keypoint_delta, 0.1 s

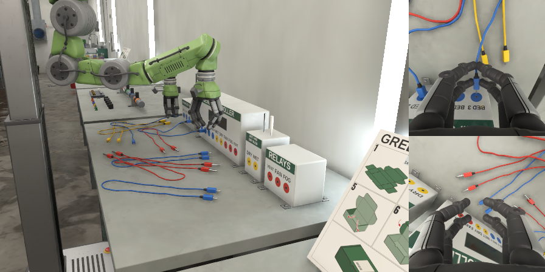R 6 309 1166, 0 100 0, -89 0 46, 22, tips 18 -19 147, 18 19 147, -18 19 147, -18 -19 147. L -163 399 1694, 0 100 0, -36 0 93, 0, tips 18 4 148, 18 -7 148, -18 -12 146, -18 11 146. Base. Camera 454, 0 29 96, 100 0 0

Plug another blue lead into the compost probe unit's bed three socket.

R500500500505500498497500502t500499499i500499500m500500500r500500500 L505502501501499502500499502t500477487i500533479m500529484r500472485 B500500500
